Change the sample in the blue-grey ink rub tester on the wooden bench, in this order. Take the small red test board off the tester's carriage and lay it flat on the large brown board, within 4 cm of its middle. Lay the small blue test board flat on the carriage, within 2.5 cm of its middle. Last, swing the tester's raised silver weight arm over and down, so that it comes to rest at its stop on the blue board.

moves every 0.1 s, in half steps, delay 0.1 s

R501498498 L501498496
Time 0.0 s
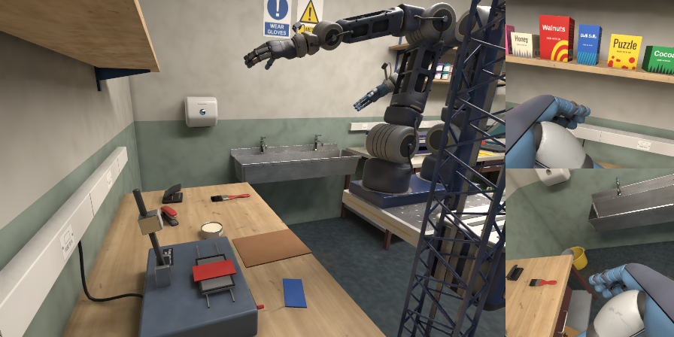C517 R625509553420547462484544589080t513490603i518589604m503590605r489590602e677448472 L502479460431554549564514576080t513510603i518411604m503411605r489410602e632451465

Lm500501500
Li498500500m500516499r500509501
L501500498i496500500m500537488r500536496
Li496500500m501547468r502554473
Li497500500m502535463r502544457
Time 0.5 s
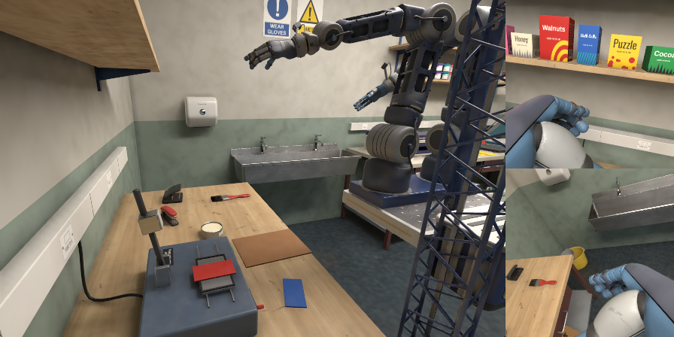C517 R625508554420547462484544589080t513490603i518589604m503590605r489590602e677448472 L502479460431554549564514576073t513510603i515411604m503438599r489434602e632451465

Lr502521462
Lm501504488
Lm500502494
Lt500499500i500501500m500500496r500499495
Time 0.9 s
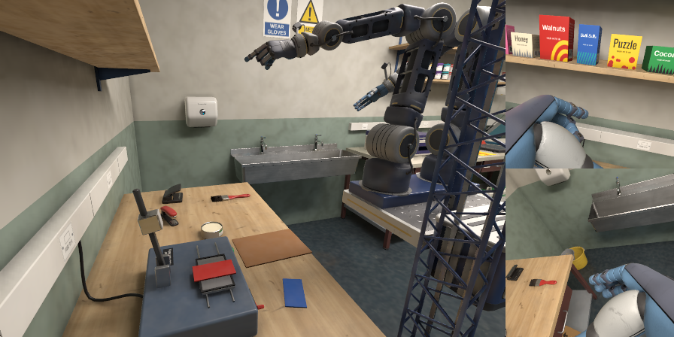C517 R625509554420547462484544589080t513490603i518589604m503590605r489590602e677448472 L502479460431554549564514576061t513511603i513411604m505463566r491467559e632451465

L493508491505498498500t500495501i500504501m500500497
L481522477511496494500t500494501i500507501
L465540463520492488500t500493502i500508502
L454556454526488484500t500485502i500515502m500500498r500500498
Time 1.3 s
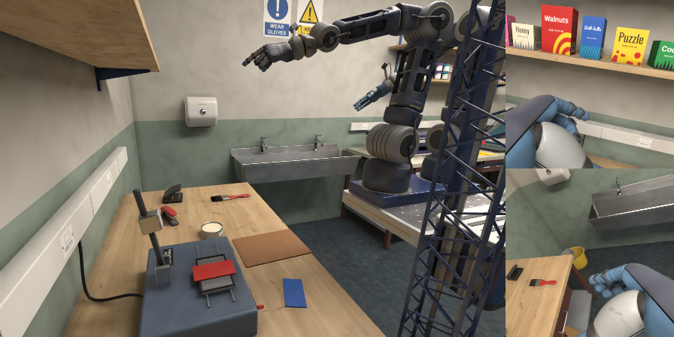C517 R625509554420547462484544589080t513490603i518589604m503590605r489590602e677448472 L499482458432553550563507578053t513505604i513417605m505463562r491466555e629450463

L450568448526486483500t500495501i500505501m500500499r501500500
L449574450527486481500t500490501i500509501m500500498r500500499
L451580450525486480500t500506499i500495499m500500501r500500501
L456582454521484480500i500493499
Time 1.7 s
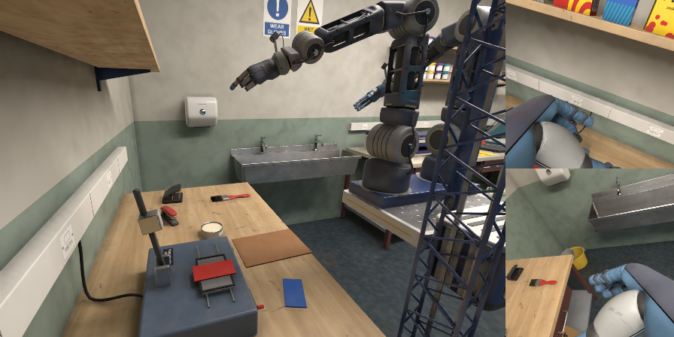C517 R625508554420547462484544589080t513490603i518589604m503590605r489590602e677448472 L487498447434552554553482583037t513495606i513427607m505463561r492466554e613448456

L461586458518484481500
L464588460516484483500t500503499
L470590462514484482500
L473592465512482481500
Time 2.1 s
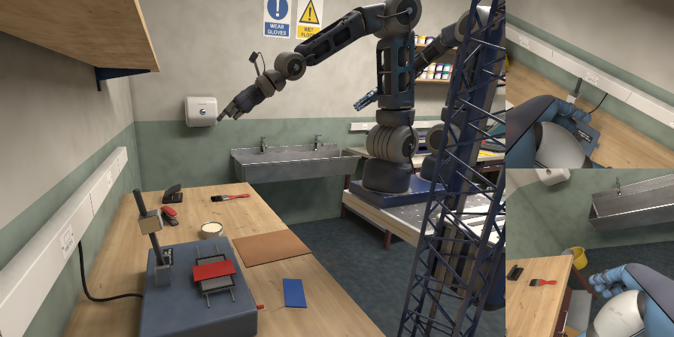C517 R625508553420547462484544589080t513490603i518589604m503590605r489590602e677448472 L479517439435554553540465585048t513502605i513419606m505463562r492466555e595449447

L477594465508482480500
L481594467506482479500
L485594466506482481500
L489596468503482482500
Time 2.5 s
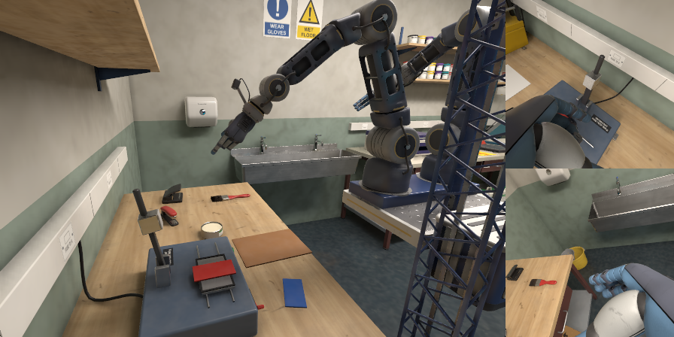C517 R625508553420547462484544589080t513490603i518589604m503590605r489590602e677448472 L473539432437561548522454586048t513503605i513419606m505463562r492466555e579454445

L492596467499482480500
L496594468497482481500
L501594466494482483500e429544521
L503594465492482482500
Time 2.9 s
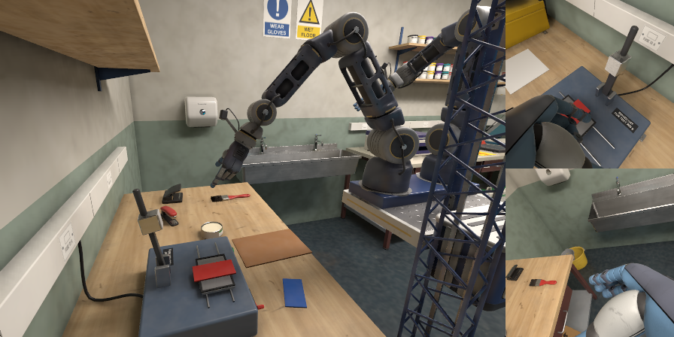C517 R625508554420547462484544589080t513490603i518589604m503590605r489590602e677448472 L472560425441570539503453588049t513503605i513419606m505463562r492466555e562462448

L507594462490482483500
L509592461485482483500
L511590455479482483500
L516586450474482483500
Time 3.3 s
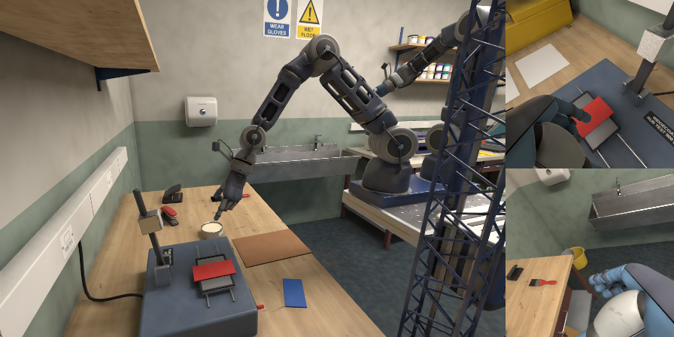C517 R625508553420547462484544589080t513490603i518589604m503590605r489590602e677448472 L473582416446581524485463592049t513503605i513419606m505463562r492466555e547474455

L514578448469482486500
L511568444462486487500
L506550453462490492500
L503530465470494494500
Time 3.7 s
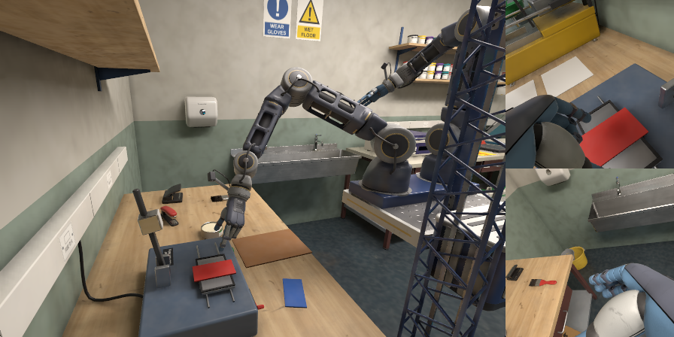C517 R625509554420547462484544589080t513490603i518589604m503590605r489590602e677448472 L476598403454589497472488595049t513503605i513419606m505463562r492466555e533496472

L502514479482496497500
hold
hold
hold
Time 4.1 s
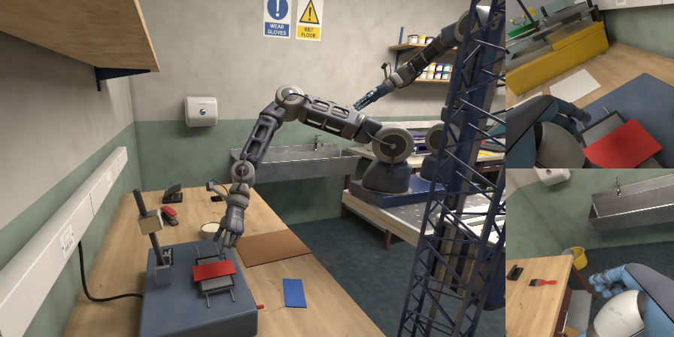C517 R625509553420547462484544589080t513490603i518589604m503590605r489590602e677448472 L476601400456589486469500595049t513503605i513419606m505463562r492466555e530509480

hold
L503498497
L504498495
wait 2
L501500498
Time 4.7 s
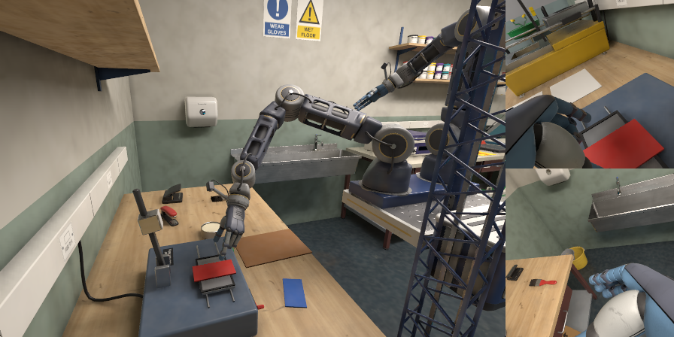C517 R625509554420547462484544589080t513490603i518589604m503590605r489590602e677448472 L476601399456589486469500595049t513503605i513419606m505463562r492466555e530509480

L497514492
L491530484
L488542482499500502500
L489544485
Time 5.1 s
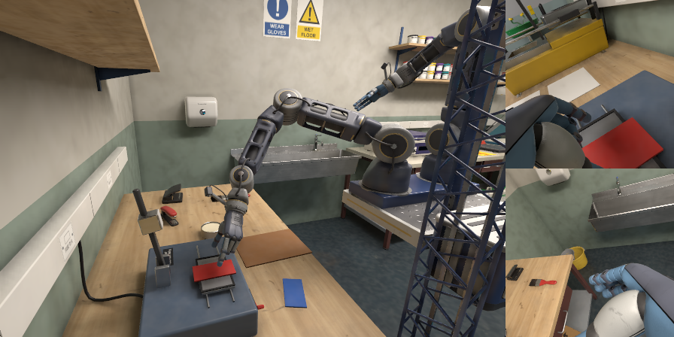C517 R625509554420547462484544589080t513490603i518589604m503590605r489590602e677448472 L475605398456589486469500595049t513503605i513419606m505463562r492466555e528512479

L494538489
L497528492
L500518494
L500510496
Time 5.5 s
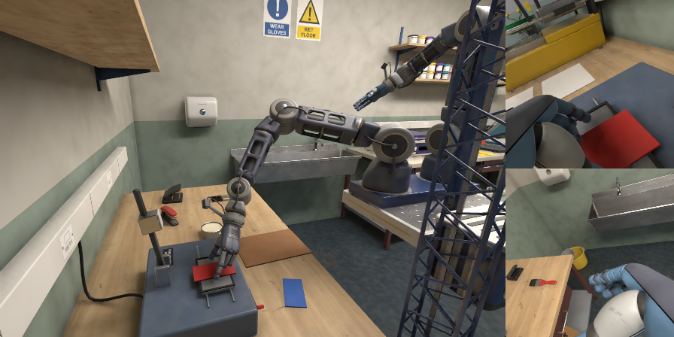C517 R625509554420547462484544589080t513490603i518589604m503590605r489590602e677448472 L473614396455588486469500595049t513503605i513419606m505463562r492466555e525521477

hold
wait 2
Lt500495500i500504500
hold
hold
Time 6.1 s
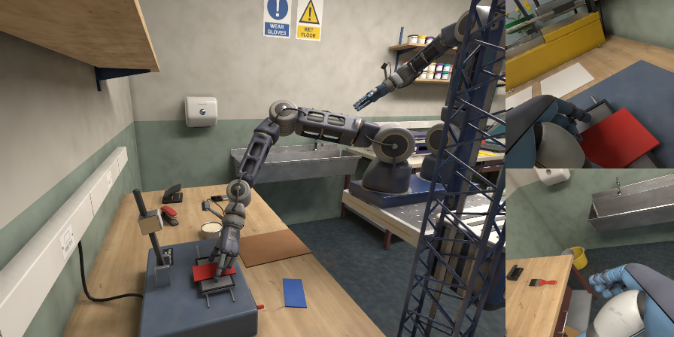C517 R625509554420547462484544589080t513490603i518589604m503590605r489590602e677448472 L473615395455588486469500595047t513501605i513420606m505463562r492466555e525522477

Lt500496500i500503500
Lt500496500i500503500
Lt500496500
Lt500496500i500503500
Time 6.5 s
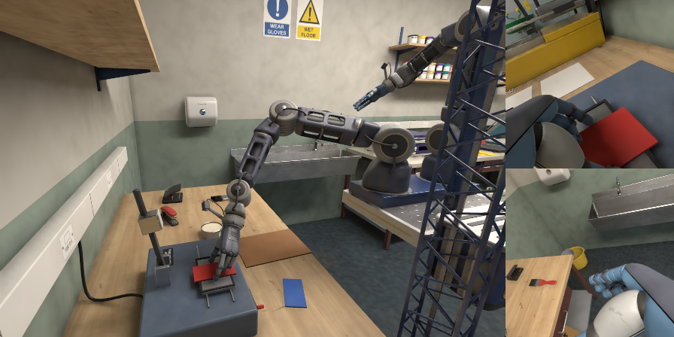C517 R625509554420547462484544589080t513490603i518589604m503590605r489590602e677448472 L473615395455588486469500595039t513496605i513425606m505463562r492466555e525522477

hold
Lt500498500i500502500
Lt500494500i500506500m500500498r500500499
Lm500500497r500500498
Lt500493500i500507500
Lt500493500i500507500m500500497r500500498
Lr500500498
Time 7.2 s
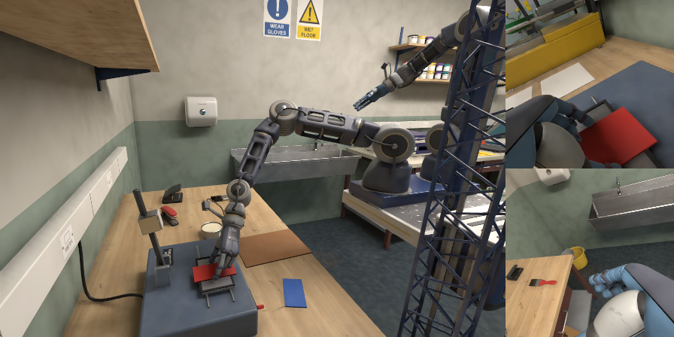C517 R625509554420547462484544589080t513490603i518589604m503590605r489590602e677448472 L473615395455588486469500595035t513493605i513427606m505463560r492466554e525522477

hold
L503494499t500493500i500507500r500499498
L503482499t499492499i500508499m500500499
L508468507500498500500t499491499i500510499
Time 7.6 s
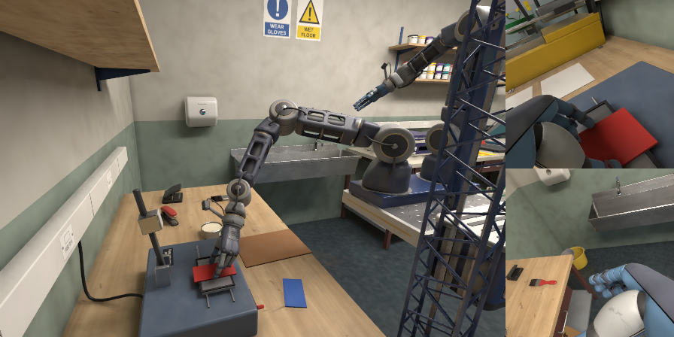C517 R625509554420547462484544589080t513490603i518589604m503590605r489590602e677448472 L473614395455588486469500595028t514488605i513432606m505463558r492466551e525521477

L516452524500494500500t500489499i500510499m500500498r500500499
L531450547500492500500i501512499r500499498e528452543
L544466567500490500500t501487498i501513498m500500498
L554482582500490500500t501486497i501514498m500499498r500499498
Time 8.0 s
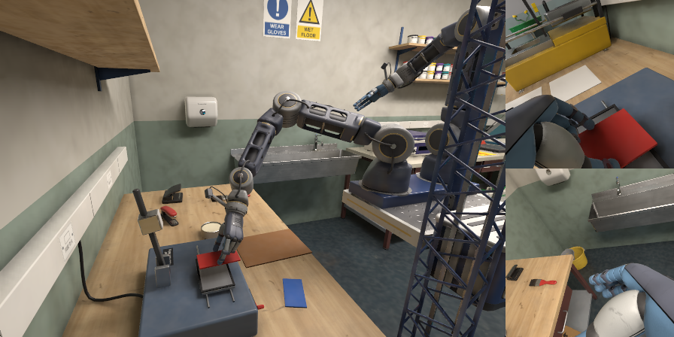C517 R625509554420547462484544589080t513490603i518589604m503590605r489590602e677448472 L477605401456588484466500594028t513488605i513432605m505463556r492465550e529513482

L557496585500492500500
L557504585500492500500
L557510585500492500500
L557516583500492500500
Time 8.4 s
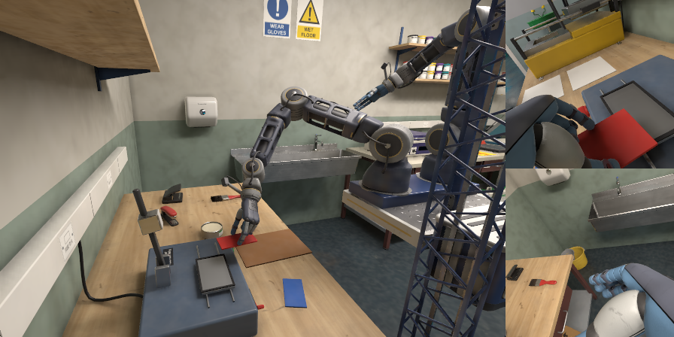C517 R625509554420547462484544589080t513490603i518589604m503590605r489590602e677448472 L488604420457588481460500592028t513488604i512432605m505462554r492464548e539510500

L555522582501492498500
L552532579501490498500
L551542576500492500500m500500499r500500499e544526552
L548552573500492500500
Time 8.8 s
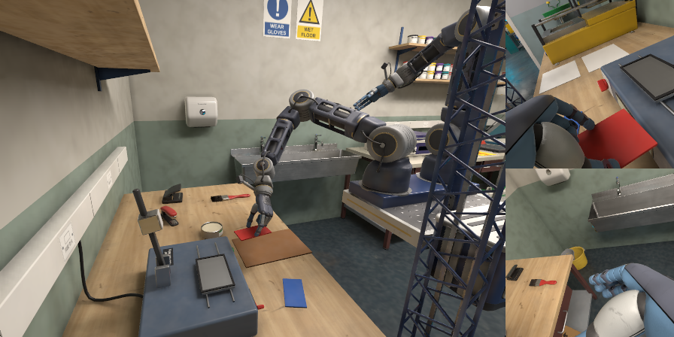C517 R625508554420547462484544589080t513490603i518589604m503590605r489590602e677448472 L499608436458588479455500589028t513488604i512432605m505462554r492464548e550513515

R501498496 L545558570500492500500
L542560566500492500500
L542560562500492500500
L535552553501494498500e538546534
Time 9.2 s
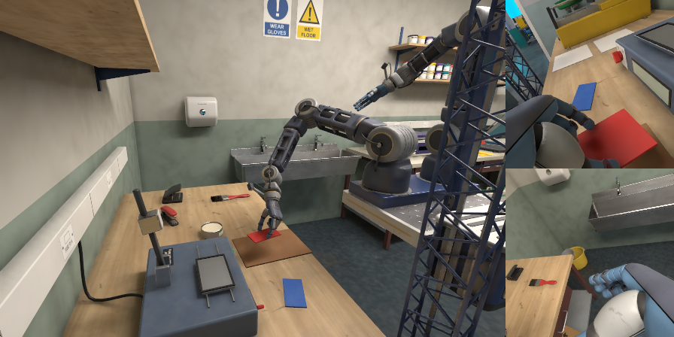C517 R625509553420547462484544589080t513490603i518589604m503590605r489590602e677448472 L511622454460588476449500586028t513488604i512432605m505462553r492464547e559522525

L528538539503496499500
L516524524
L507510509500498500500
hold
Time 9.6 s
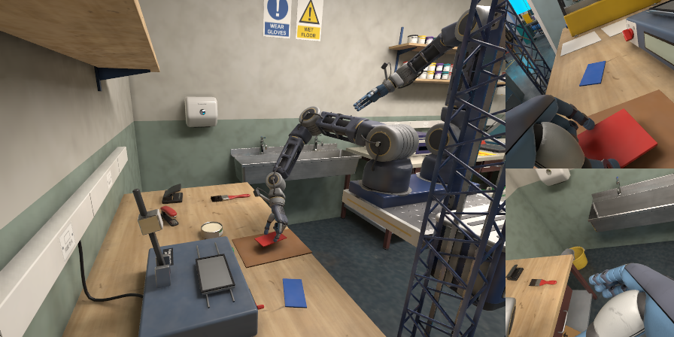C517 R625509553420547462484544589080t513490603i518589604m503590605r489590602e677448472 L517631463461589475446500584028t513488604i512432605m505462553r492464547e565530530

hold
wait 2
L499496497
hold
hold
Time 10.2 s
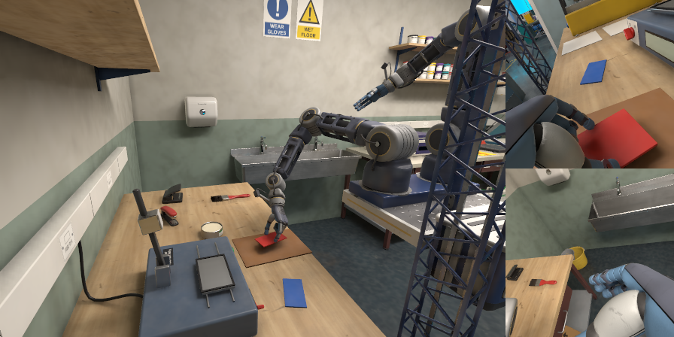C517 R625509553420547462484544589080t513490603i518589604m503590605r489590602e677448472 L517631463461588474445500584028t513488604i512432605m505462553r492464547e565530530

hold
L503510499499500502500
L502520501499500504500
L501524503499500504500e513540510
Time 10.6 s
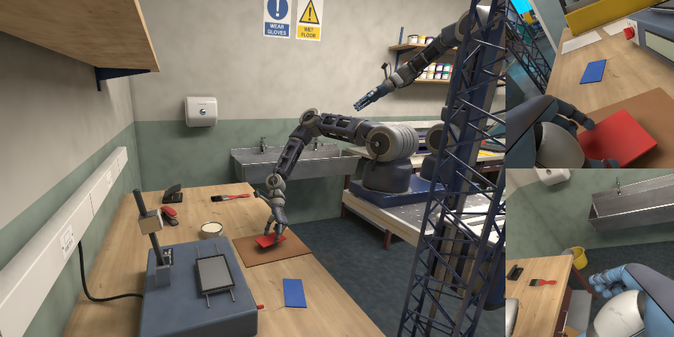C517 R625508553420547462484544589080t513490603i518589604m503590605r489590602e677448472 L517632463461588474445500584028t513488604i512432605m505462553r492464547e565531530

L501524503499500504500e515536510
L502518501e510528508
L503512499e502518501
L501508498e500508500
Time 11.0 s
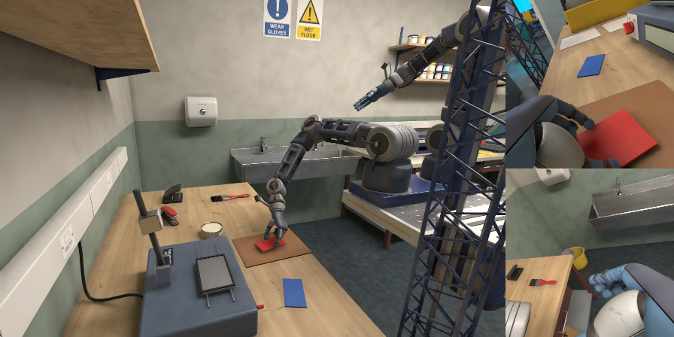C517 R625508553420547462484544589080t513490603i518589604m503590605r489590602e677448472 L517637464459587473445500584028t513488604i512432605m505462553r492464547e568538532

L501504498e500504500
Le500502500
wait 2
Lt501488499i501512499
L500496500t500498501i500502501m500501504r500501503
Lt500510501i500491501m500500506r500500506
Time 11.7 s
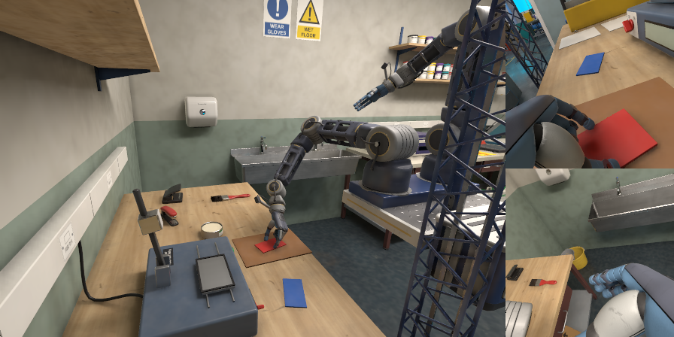C517 R625509553420547462484544589080t513490603i518589604m503590605r489590602e677448472 L517638464459587473445500584028t513488604i512432605m505462553r492464547e568539532

L501492498t500514500i500487500m500501508r500502508
L501474496500498500500t500513499i500488499m500500506
L504456489500494500500
L508450462503478499500
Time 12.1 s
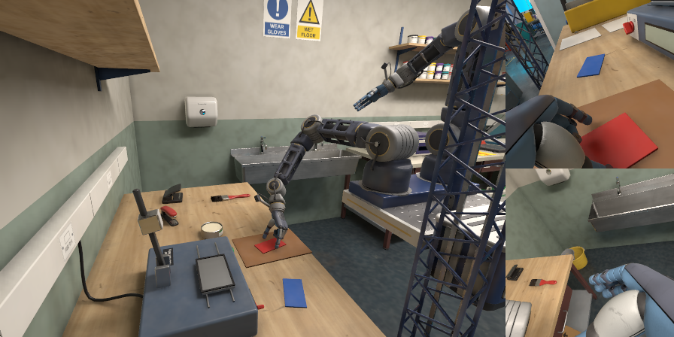C517 R625509553420547462484544589080t513490603i518589604m503590605r489590602e677448472 L517637464459587473445500583042t513498605i512422606m505463560r492466554e568537532

L513452434505462498500
L517464414505456498500
L519476404503456497500e420472436
L521484399503456497500e419480429
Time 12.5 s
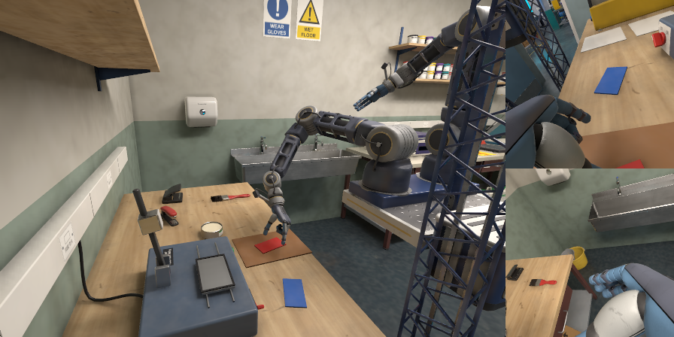C517 R625509553420547462484544589080t513490603i518589604m503590605r489590602e677448472 L519626451467588466427498568049t513502604i512419605m505463562r492466555e558528525

L522492397505458498500
L522498397505460498500
L521504399505458498500
L519510404505456498500
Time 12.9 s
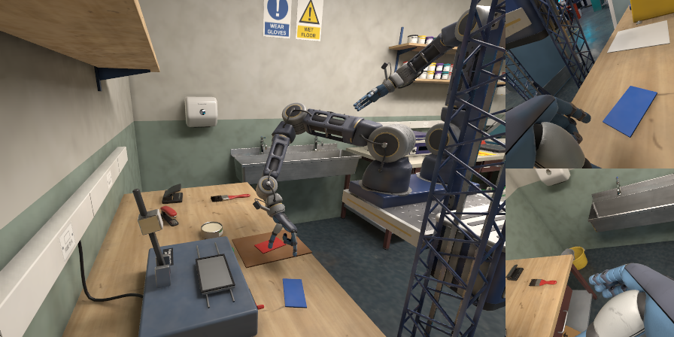C517 R625509553420547462484544589080t513490603i518589604m503590605r489590602e677448472 L524624429481590461409498541049t513502604i512419605m505463562r492466555e541525508

L518516410506456496500
L515516431503464497500
L510514454503476499500
L504508478502488501500
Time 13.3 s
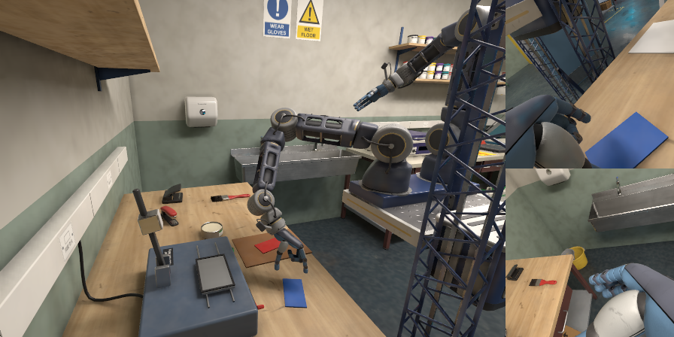C517 R625508553420547462484544589080t513490603i518589604m503590605r489590602e677448472 L528627410495592460401500511049t513502604i512419605m505463562r492466555e528530488

hold
L501498498500500500500
hold
L501500498
L503512493500500500500
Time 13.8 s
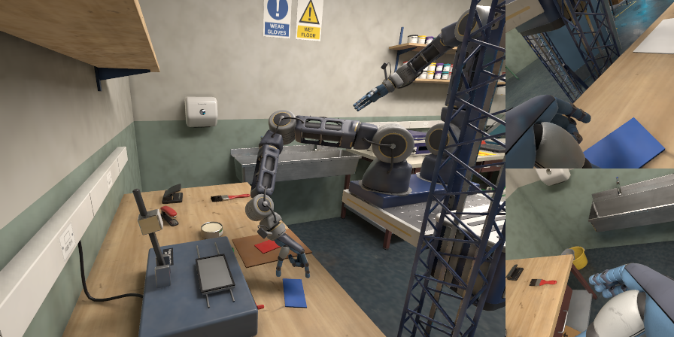C517 R625509553420547462484544589080t513490603i518589604m503590605r489590602e677448472 L529629408498592461400500505049t513502604i512419605m505463562r492466555e526531484

L504524489
L505534487
L505538487
L504532491
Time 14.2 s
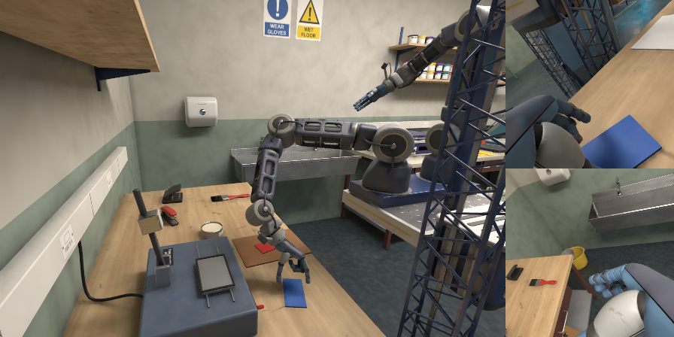C517 R625509553420547462484544589080t513490603i518589604m503590605r489590602e677448472 L529633406498592461400500505049t513502604i512419605m505463562r492466555e525535482

L503524493
L502516494
L501508496
L501502498
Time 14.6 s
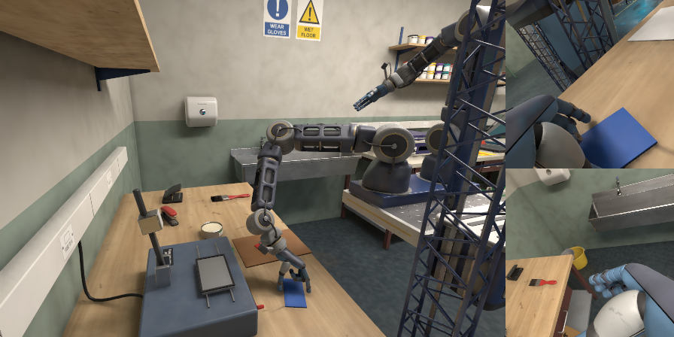C517 R625509553420547462484544589080t513490603i518589604m503590605r489590602e677448472 L530639404498592461400500505049t513502604i512419605m505463562r492466555e524540480

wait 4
L503500499
hold
hold
hold
Lt500494500i500504500
hold
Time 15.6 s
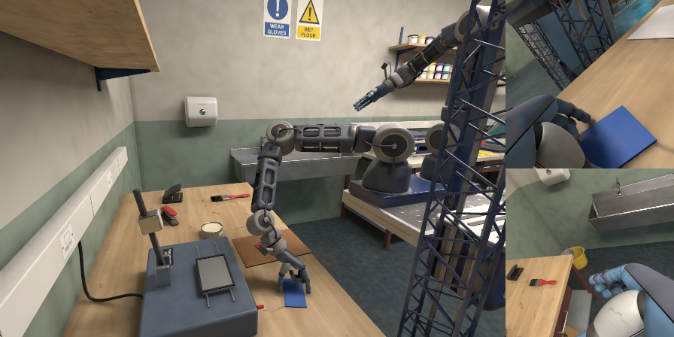C517 R625509553420547462484544589080t513490603i518589604m503590605r489590602e677448472 L530640404498592461400500505048t513502604i512419605m505463562r492466555e524541480

Lt500494500i500504500
Lt500495500i500504500
Lt500495500i500504500
Lt500495500i500504500
Lt500496500i500504500
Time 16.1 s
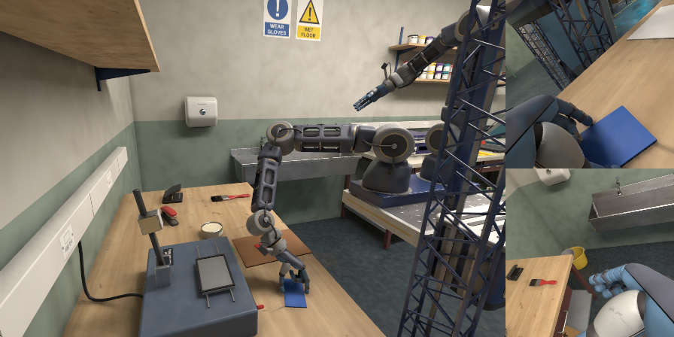C517 R625509553420547462484544589080t513490603i518589604m503590605r489590602e677448472 L530640404498592461400500505036t513494604i512426606m505463562r492466555e524541480

Lt500496500i500504500
Lt500496500i500499500
Lt500496500
Lt500496500
Lt500496500
hold
Lt499496500
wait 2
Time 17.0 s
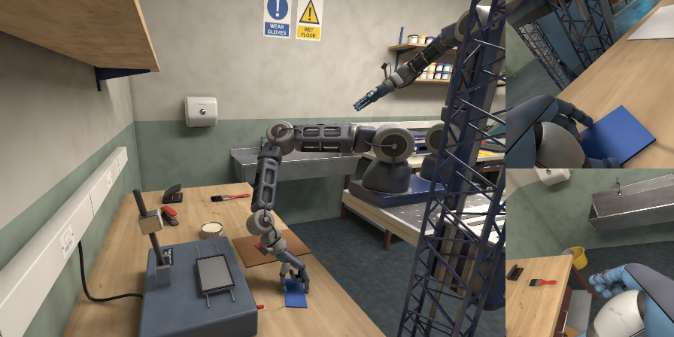C517 R625509553420547462484544589080t513490603i518589604m503590605r489590602e677448472 L530640404498592461400500505030t513487604i512426605m505463562r492466555e524540480

Lt500497500i501505500
Lt500491499i501510500m500500497r500500498
Lt501486497i501515499
Lr500500497
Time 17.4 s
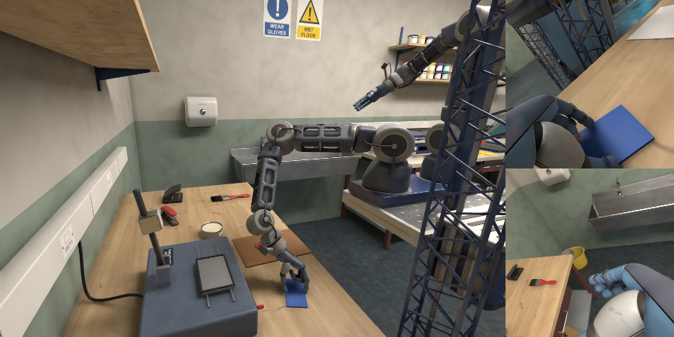C517 R625509553420547462484544589080t513490603i518589604m503590605r489590602e677448472 L530640404498592461400500505026t513485605i513429606m505463561r492466554e524540480

Lt500488498m500500497
Lr500500498
Lm500500497r500500498
Lm500500497r500500498
hold
L501492498m500500498r500500498
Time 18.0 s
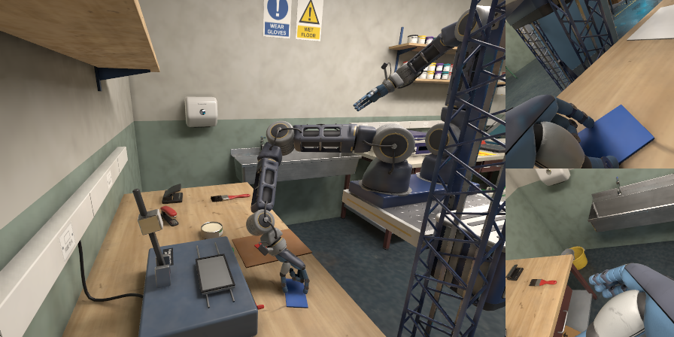C517 R625509553420547462484544589080t513490603i518589604m503590605r489590602e677448472 L530640404498592461400500505026t513485604i513429605m505463556r492466551e525541480

L501480498
L496464499500508500500m500499498r500499498e502466505
L488448497500522500500e507454516
L481440494500536500500e515454534
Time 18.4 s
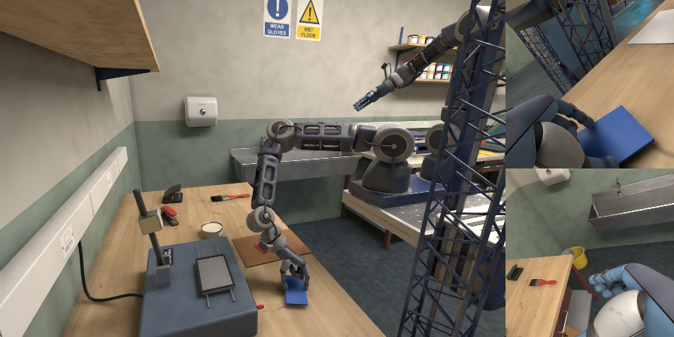C517 R625509553420547462484544589080t513490603i518589604m503590605r489590602e677448472 L529636404497592461400500507027t513485604i513429605m505463554r492466549e525537480

L475438492500546500500e519454540
L471440493500550500500r500499499e520446532
L469440492500552500500e520446525
L471442491500552500500
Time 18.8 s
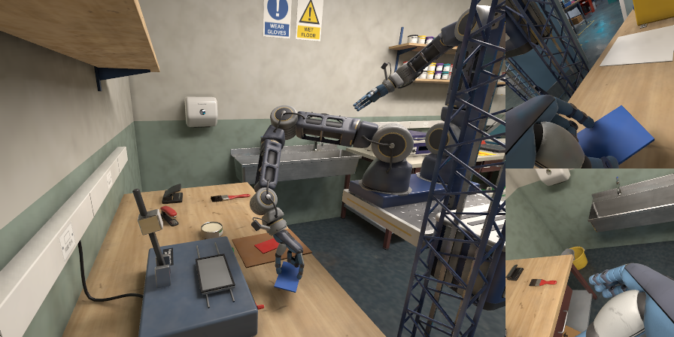C517 R625509553420547462484544589080t513490603i518589604m503590605r489590602e677448472 L523623403485592464408500539027t513485604i513429605m505462553r492465548e528525487

L471444491500552500500
L470450490500552500500
L469458492500552500500
L467466491500552500500
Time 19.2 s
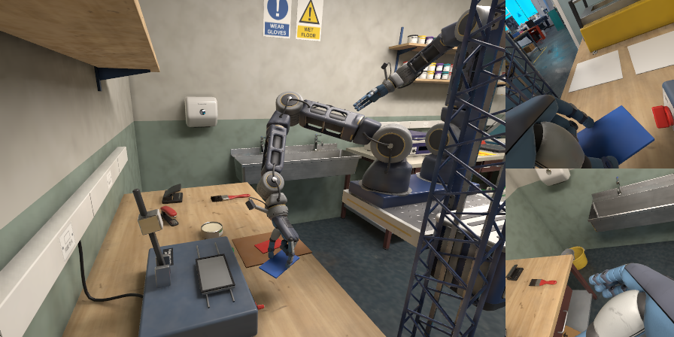C517 R625509553420547462484544589080t513490603i518589604m503590605r489590602e677448472 L517612402474592472427500568027t513485604i513429605m505462553r492464547e533513490

L468472489499550502500
L466480489499550502500
L466484489500552500500
L466488489500552500500
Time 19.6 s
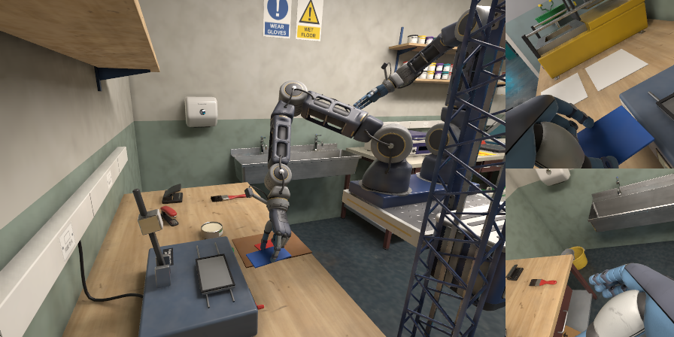C517 R625509553420547462484544589080t513490603i518589604m503590605r489590602e677448472 L508605401464592485463500593027t513485604i513429605m505462553r492464547e534505486

L463492490500552500500
L463496490500552500500e491484447
L462498487502552501500e489488442
L462502487502552501500e488492437
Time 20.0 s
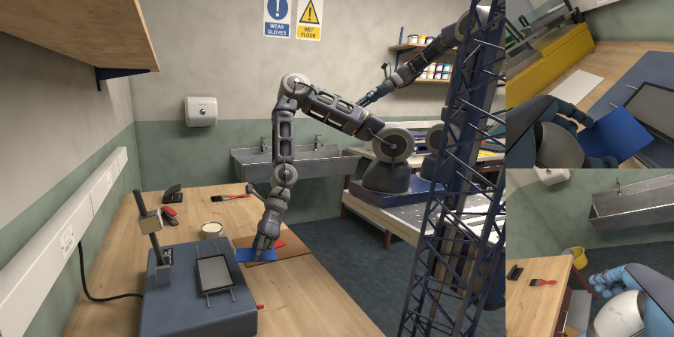C517 R625509553420547462484544589080t513490603i518589604m503590605r489590602e677448472 L500603400461592500502500600027t513485604i513429605m505462553r492464547e532499476

L461502489502552501500
L463502490500552500500
L462500487499550502500
L461502489502550501500
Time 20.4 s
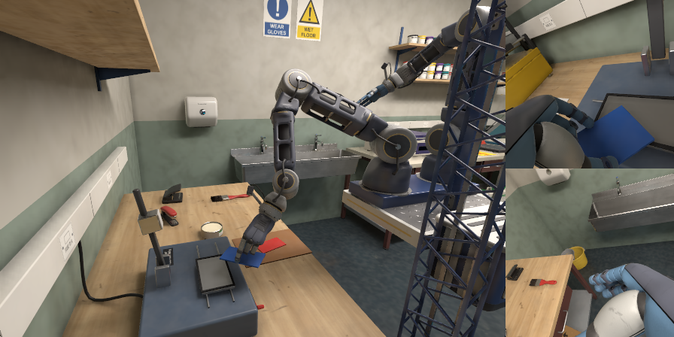C517 R625509553420547462484544589080t513490603i518589604m503590605r489590602e677448472 L491604398465592516540500591027t513485604i513429605m505462553r492464547e530498462

L461502489502552501500e494508435
L461502491500552500500
L461504491500552500500
L461502489502550501500
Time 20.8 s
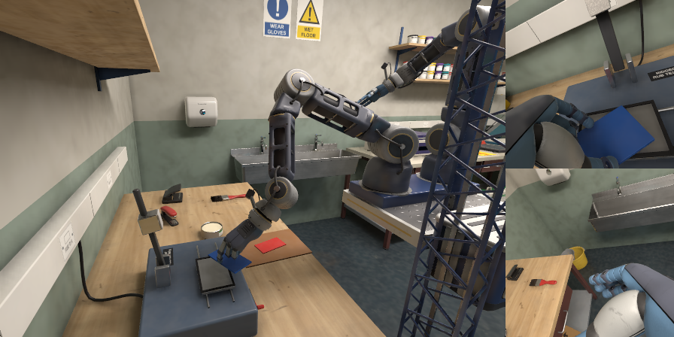C517 R625508553420547462484544589080t513490603i518589604m503590605r489590602e677448472 L482605397473592528572500569027t513485604i513429605m505462553r492464547e529500448

L463502490502548501500
L469502492500542500500e494528465
L476502495500532500500
L486500497500520500500
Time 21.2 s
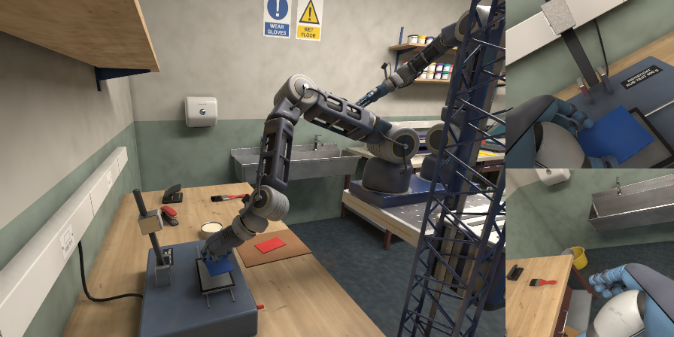C517 R625508553420547462484544589080t513490603i518589604m503590605r489590602e677448472 L475606395484592536591500542027t513485604i513429605m505462553r492464547e528505437

hold
L501498498
hold
hold
L502510501503500503500
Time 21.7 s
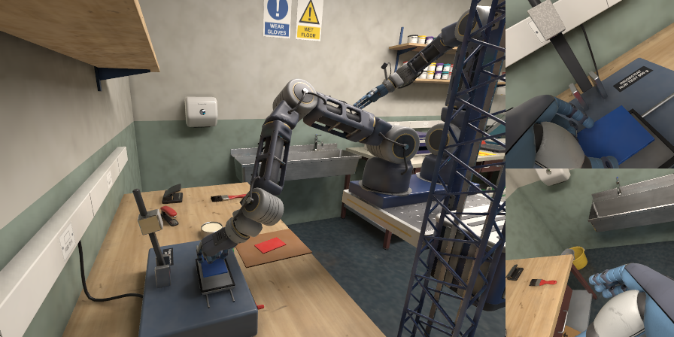C517 R625508553420547462484544589080t513490603i518589604m503590605r489590602e677448472 L473606395489592537595499531027t513485604i513429605m505462553r492464547e528507435

L503522503
L505528504504500501500
L506528502504500501500
L504522500
